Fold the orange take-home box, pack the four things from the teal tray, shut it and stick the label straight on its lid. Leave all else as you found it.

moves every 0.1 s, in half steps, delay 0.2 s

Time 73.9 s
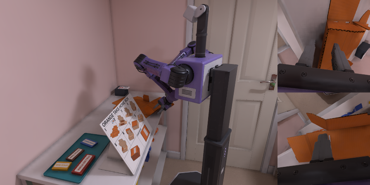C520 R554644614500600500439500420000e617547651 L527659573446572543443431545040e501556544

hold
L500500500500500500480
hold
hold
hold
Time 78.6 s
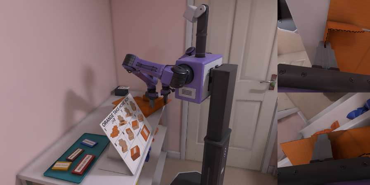C520 R552667628501600499437500422000e614560653 L519655579500600500422500562002e484551520

R431498470501500502500e436506479
R442498455e441506478
R460500445e450508480
R473500441
R487500445
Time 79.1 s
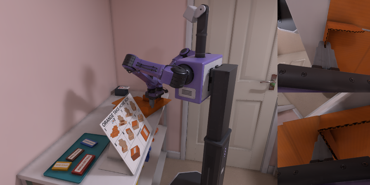C520 R538667624501600500437500422000e600562649 L519655579500600500422500562002e484551520

R498500452
R504500462
R506500473
R504500486
hold
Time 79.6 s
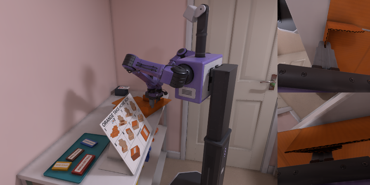C520 R535667612500600500437500422000e593562645 L519655579500600500422500562002e484551520

hold
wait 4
R497500500
hold
hold
hold
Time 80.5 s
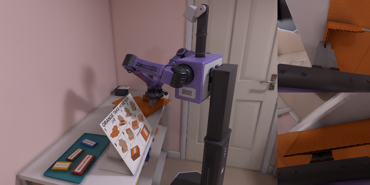C520 R535667611500600500437500422000e593561645 L519655579500600500422500562002e484551520

R501480528
R502460557500500500528e541486520
R509434577497500497500
R516420576495500494500
R499412572495500494500
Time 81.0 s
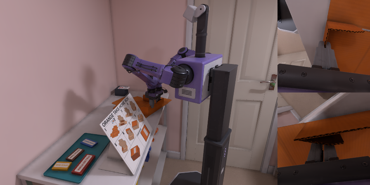C520 R535662617500600500437500422024e596560646 L519655579500600500422500563002e484551520

R473420566495500491500e514478501
R439448564495500491500e468502488
R413478565495500491500e438522477
R400498568495500491500e414540466
R398504568496500493500e409554457
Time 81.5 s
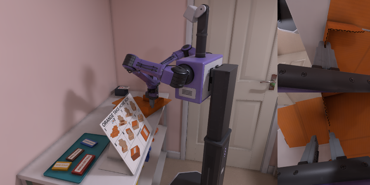C520 R530646633506600495437500422028e603554648 L519655579500600500422500562002e484551520

R408504562496500495500
R426504549497500497500
R454502530499500498500
hold
R495500504
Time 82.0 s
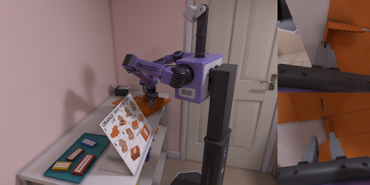C520 R509646647511599491437500422028e583565638 L519655579500600500422500563002e484551520

hold
hold
R496516493500500500508
R494532487
R495542486
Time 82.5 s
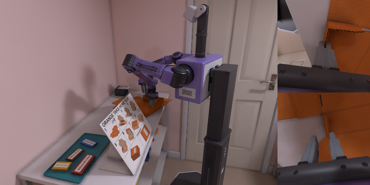C520 R508646648511599491437500422031e580567636 L519655579500600500422500563002e484551520

R499540493
R502534496
R506526500
R514514517
R528506532
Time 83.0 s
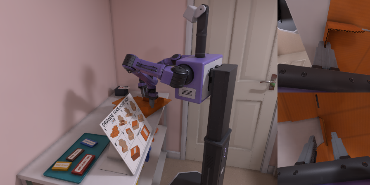C520 R507655646511599491437500422036e578571634 L519655579500600500422500563002e484551520

R534502542
R531500539e528498523
R521500527e522502516
R508500509
R488500486
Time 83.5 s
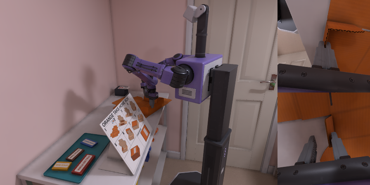C520 R513656653511599491437500422036e582571638 L519655579500600500422500563002e484551520

R475500469
R470500463
R475500469
R484500482
hold
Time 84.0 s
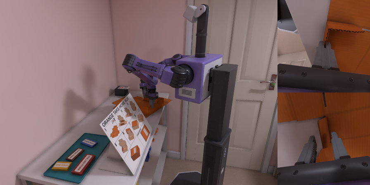C520 R510656648511599491437500422036e581572636 L519655579500600500422500563002e484551520

hold
R500500500500500500480
hold
hold
hold
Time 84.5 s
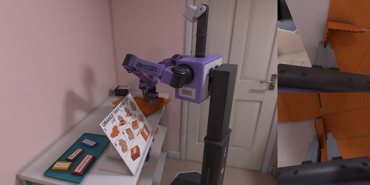C520 R508656647511599491437500422016e579572635 L519655579500600500422500563002e484551520

R500500500500500500484
hold
hold
hold
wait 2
R502498506505500506500 L501502504
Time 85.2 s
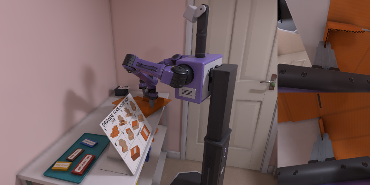C520 R508656647511599491437500422002e579572635 L519655579500600500422500563002e484551520

R508494509512500514500 L502502511e501510507
R513490518518500521500 L503502524
R518490527522500526500e559454544 L505502533
R522490531524500530500e571458544 L507502542
R525490534526500533500 L507502544
R525490531527500534500 L507502544
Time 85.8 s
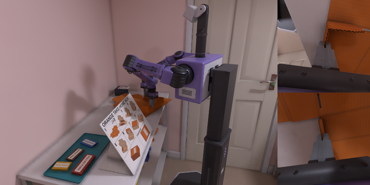C520 R510655649500600501437500422002e587565641 L519655583500600500422500563002e485553523

R525492526529498533500 L506502540
R523494517529498533500e553468518 L505502530
R522496507526498533500 L503502521501498502528
R521498497525500531500
R521500490524500530500 L501500504
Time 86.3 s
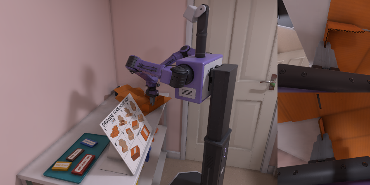C520 R516652655474594522437500422002e601556648 L521655592501600499422501563002e489555529

R517502486522498526500 L507494496
R514504485520498523500 L512484489500498500500
R511504488516498518500 L512458489500490500500e499468487
R509504492512500514500 L508434493500480500500e500456482
R505504496507500508500 L493428501500468500500e501454480
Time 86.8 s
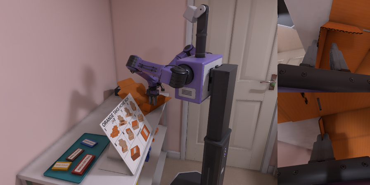C520 R520651653453580538437500422002e610556651 L522654593500600500422500562030e489554530

R503504497 L480440504497462500500e504464486
L467462511496458498500
L459480514496458498500
L457490514494458500500
L455492515494458500500
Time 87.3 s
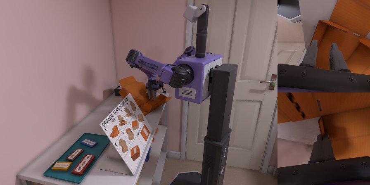C520 R521651652448574542437500422002e612559652 L520640593500600499409501541030e490545526

L455494515494458500500
L454494517496458498500e501504504
L454494517497458500500e501504504
L454496517497458500506e501508507
L456498517496458501500e504508510
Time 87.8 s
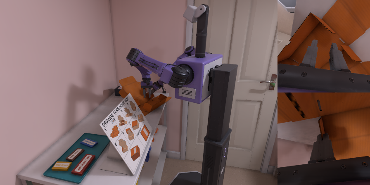C520 R521651652448574542437500422002e612558652 L510638596502600495400503508030e491544527

L459500520494458500500
L460502521496458498500
L459504523497458500500
L459504523497456500500
L459506526497458500500
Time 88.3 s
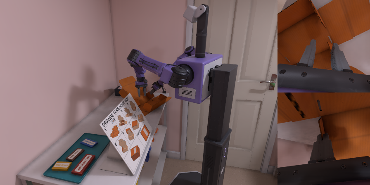C520 R521651652448574542437500422002e612558652 L499638601505600492404503473036e492546530

L459506526496458498500
L461508526496458498500
L461508526496458501500
L463508524496460501500
L467506523497464500500
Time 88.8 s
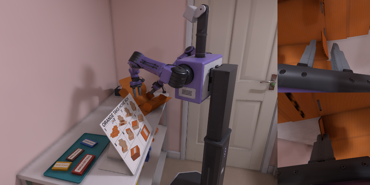C520 R521651652448574542437500422002e612558652 L490639606509599491419502442036e494551535

L473506518497472500500
L484504512500482500500
hold
hold
hold
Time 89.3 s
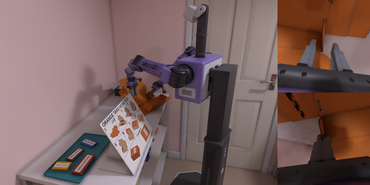C520 R521651652448574542437500422002e612558652 L483641611512599491437500423036e497557540

Le492510497
Le485520489
Le481528487
Le481532487
Le483534486
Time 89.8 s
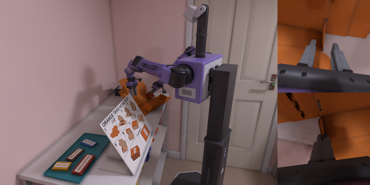C520 R521651652448574542437500422002e612558652 L483641611511599492437501422036e496559539

hold
hold
hold
hold
L506520498
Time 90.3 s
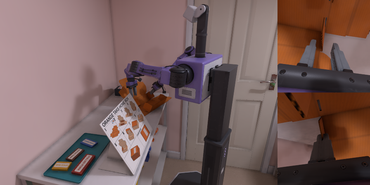C520 R521651652448574542437500422002e612558652 L482641611511599492438501422036e493564537

L509540492
L511552491e496522495
L506546495501500502500e496524498
L503536497
L502526496
L491514487
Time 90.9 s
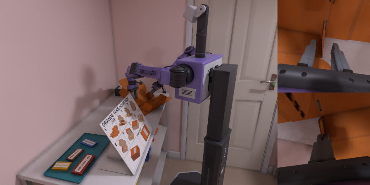C520 R521651652448574542437500422002e612558652 L484649610511599492437500422036e492568536

L482506476
L475502469
L475500469
L483500480
hold
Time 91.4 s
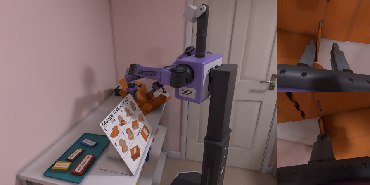C520 R521651652448574542437500422002e612558652 L482652606511599492437501422036e490568533

L508500512
L518500524
L525500529
L521500524
L512500516
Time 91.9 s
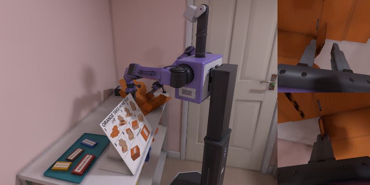C520 R521651652448574542437500422002e612558652 L481652605511599492437501422036e490568533

hold
hold
L500500500500500500480
hold
hold
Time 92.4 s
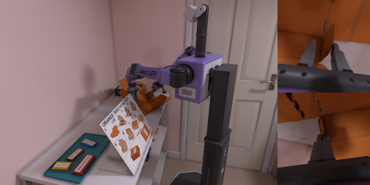C520 R521651652448574542437500422002e612558652 L484652609511599492438501422036e492568536

hold
L500500500500500500484
hold
hold
hold
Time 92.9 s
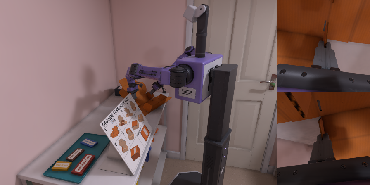C520 R521651652448574542437500422002e612558652 L484652609511599492438500422002e492568536

hold
hold
R500500500
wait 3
R500500500500500500534
hold
hold
L500500500
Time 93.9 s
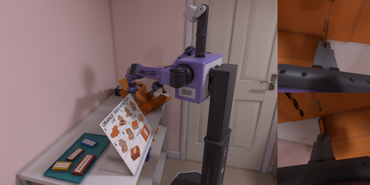C520 R522651652448575542437500422010e612558652 L484652609511599492438501422002e492569536

hold
hold
R505500496499500498500 L502500499502500506500
R516504488495500494500 L508500493513500518500
R525504480491500489500 L514502488520502525500
R530504476489500488500 L515502484521502527500
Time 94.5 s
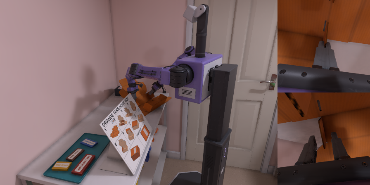C520 R522652652449575542437500422036e612558652 L484652609509599493438500422002e492568536

R527502476489500488500 L514504485518502524500
R527504479491500487500 L512504489517500522500
R525504480491500487500 L511504491516500521500e497470487
R527508479492500491500 L511506491516500521500e499474490
R526508478493500492500 L511506491516502521500
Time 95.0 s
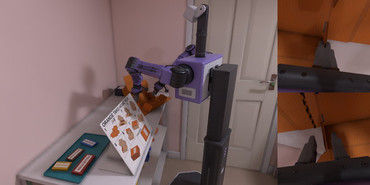C520 R529652647456583535437500422036e613555652 L487653606489599509438501422002e488557529

R528510478495500494500 L512506489516502521500
R527512479496500495500 L512506489514500519500
R524516482497500497500 L512508492514500519500
R518518484 L510508494514500519500
R517518486 L509508492514502519500e508494509
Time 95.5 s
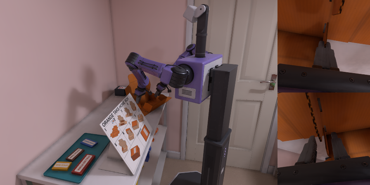C520 R535655642461586531437500422036e615554652 L490654604474594522438501422002e489550528

R514522488 L509508492513502518500e505496506
R508528493 L506508492512500516500
R502532499 L506506495509500513500
R498522501
hold
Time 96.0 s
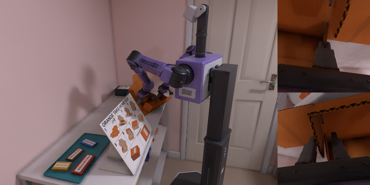C520 R538660639461587531437500422036e615557652 L492655602461586532437501422002e491548530

R500500500
hold
hold
R500508503 L500502500
R497516505
R492516509 L500502500501500502500
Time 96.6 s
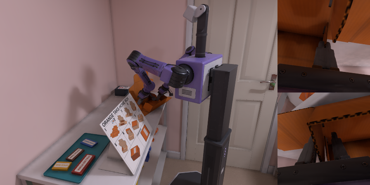C520 R538662639461587531437500422036e614558652 L492656602459585533437501422002e491548530

R486508512
R485508513
R483508514
R482510516
R482510516501500502494
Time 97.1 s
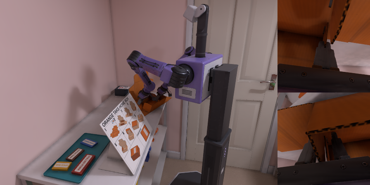C520 R535664642461587531437500422036e612559652 L492656602459585534437501422002e491549530

R483512514
R485512513
R491510508
R495508504
hold
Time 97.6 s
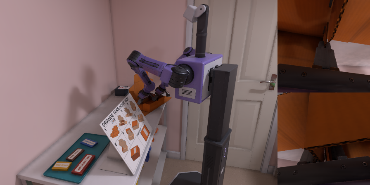C520 R532665645461587531437500422030e609560651 L492656602459585534437501422002e491549530

R500504500501500502496
hold
R502504499501500502491
hold
hold
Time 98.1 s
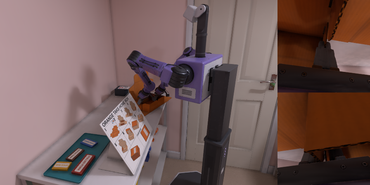C520 R531666645461587531437500422016e609560651 L492656602459585534437501422002e491549530

R500506500501498502483
hold
hold
R501506502501500502500
hold
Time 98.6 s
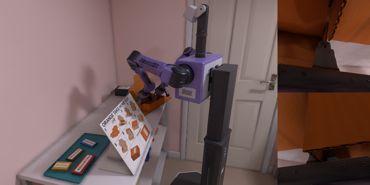C520 R531666645461587531438500422006e609560651 L492656602459585534437501422002e491549530

hold
hold
hold
L500502500498500501522
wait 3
L506486495
L517460486
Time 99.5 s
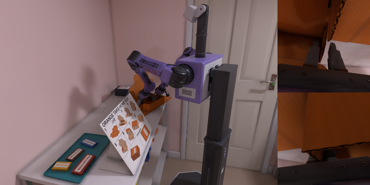C520 R531666645461587531437500422006e609560651 L492656602459585534437500422024e491549531

L514446467498500494500
L494450447492500485500
R501506502498500501500 L467468428487500476500
R501504502495500504500 L442486418484500469500e456486392
R501504502491500508500 L432502413483502465476e454508389
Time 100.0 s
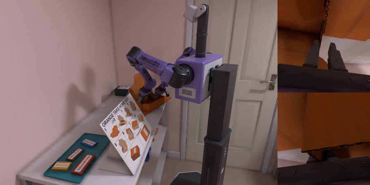C520 R531666645461587531437500422006e608560651 L494648596462587532437501423024e490541524

R501504502489500509500 L431516412481502463500e456526392
R501504502489500509500 L435526411480502462500e463536400
R503504503492500507500 L438536408480502462500e468552411
R501504502494500505500 L446540414483502465500e475554426
L455538425485502471500e484548445
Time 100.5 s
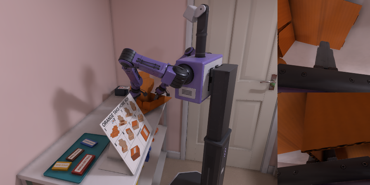C520 R531666645457587526438492422006e613561652 L480648576487597520437507423000e481543500

L470528447489502481500e491534468
L485514473494500490500
hold
L500500500
hold
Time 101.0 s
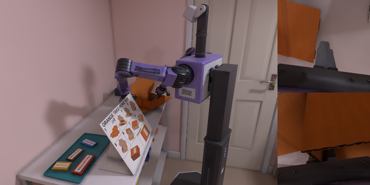C520 R531666645456586524438489423006e614561653 L471655561508599510438513423000e477552488

hold
hold
hold
L500500503
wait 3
L501518504498500501500
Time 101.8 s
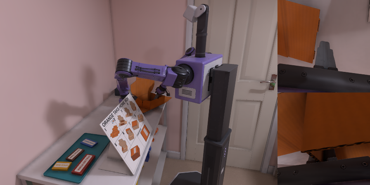C520 R531666645456586524438489423006e614561653 L471655561508599510438513422000e477552488

L502534506
L504546507
L504544507498502501500
L508528512
L513510515498500501500
L511496512
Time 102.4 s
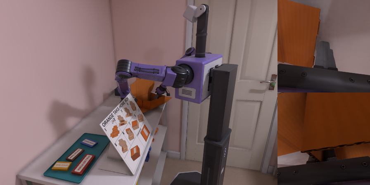C520 R531666645456586524438489423006e614561653 L471663562507599509438511422000e476555493

L507490508500500500500
R500506500504500499500 L501490504503500497500
R500506500507500496500 L501488504506500495500
R500506500510500494500 L504484507508500493500
R500506500510500494500 L506476510509500492500e498506473
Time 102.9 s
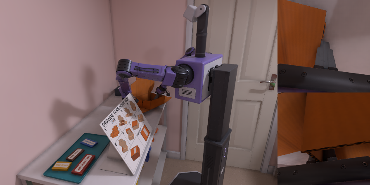C520 R531666645456586524438490423006e614561653 L473663564507599509438511423000e477555495

R500506500510500494500 L513464518509500492500
R500506500509500495500 L520454523508500493500
L526440533
L533430540
L543424555
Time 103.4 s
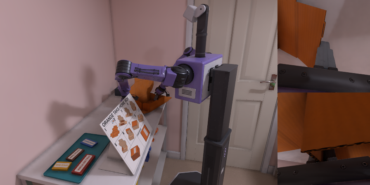C520 R531666645461587530437499422006e609560652 L475656567513598515439520423000e476554490

L551426564500500500514e513462536
L558436572e515468548
L558450572500500500538e515478553
L552468566e516482555
L546486558502500499533
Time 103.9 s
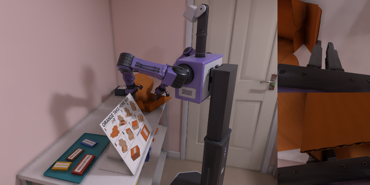C520 R531666645461587531437500422006e609560651 L485639579513598516439521424014e479545497

L536506548
L527520537
L517520522
hold
hold
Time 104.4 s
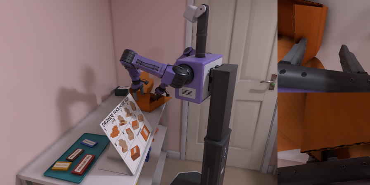C520 R531666645461587531437500422006e609560651 L495637592513598516439521424076e483543509

hold
L513518518498500501504
L525534534498502501514
L523542533
L514540519
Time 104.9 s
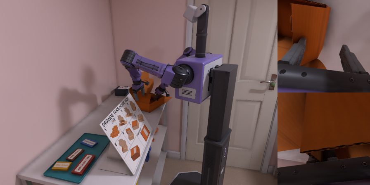C520 R531666645461587531437500422006e609560651 L497638593513598517439522424080e483544511

L505540509503500497500e495528510
L504540505506500495500e490534501
L500534503
L498524501
hold
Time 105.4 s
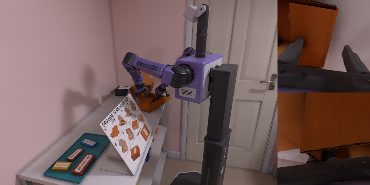C520 R531666645461587531437500422006e609560651 L500648598515597518439523424090e484550518

hold
hold
L497502500500500500467
hold
hold
